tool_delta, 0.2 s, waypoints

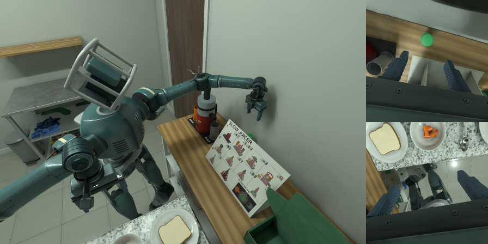R -259 534 274, 0 100 -1, -87 0 -49, 110. L 387 664 825, 10 99 6, 46 1 -89, 68. Base. Camera 939, -2 65 76, 100 4 0

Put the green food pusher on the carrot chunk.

R500500500500500500500 L499501599500500500500 B500500500
